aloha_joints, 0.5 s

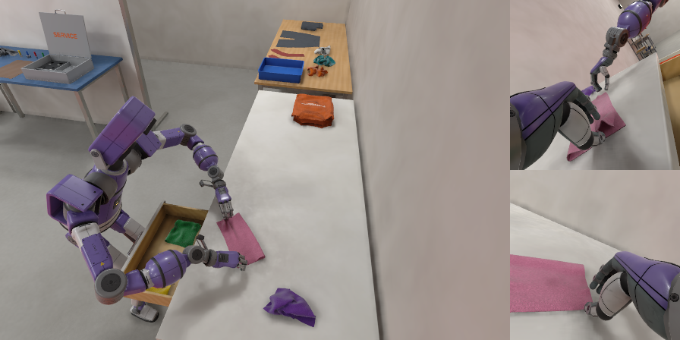R joints 95 42 -85 97 -155 36 -106, 627 -69 830, 24 32 -92, 94 17 31, 24, tips 15 27 124, 21 67 125, 4 66 125, -13 67 122. L joints 63 69 -59 111 125 -14 -64, 488 158 831, 30 -42 -86, -52 68 -52, 23, tips 15 -28 124, 21 -66 125, 4 -66 125, -12 -67 122. Torso joints 375. Base. Camera 864 -721 1956, -19 73 -66, 96 27 2
[1.094, 1.212, -1.024, 1.940, 2.188, -0.252, -1.124, 0.24, 0.015, -0.028, 0.124, 0.021, -0.066, 0.125, 0.004, -0.066, 0.125, -0.012, -0.067, 0.122, 1.654, 0.735, -1.476, 1.685, -2.702, 0.628, -1.851, 0.25, 0.015, 0.027, 0.124, 0.021, 0.067, 0.125, 0.004, 0.066, 0.125, -0.013, 0.067, 0.122, 0.375, 0.000, 0.000, 0.000]

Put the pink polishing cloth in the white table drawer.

[1.117, 1.247, -1.048, 1.961, 2.163, -0.256, -1.083, 0.25, 0.015, -0.028, 0.124, 0.021, -0.066, 0.125, 0.004, -0.067, 0.125, -0.012, -0.067, 0.122, 1.710, 0.772, -1.526, 1.726, -2.636, 0.645, -1.868, 0.25, 0.015, 0.026, 0.124, 0.021, 0.066, 0.125, 0.004, 0.066, 0.125, -0.013, 0.067, 0.122, 0.374, 0.000, 0.000, 0.000]
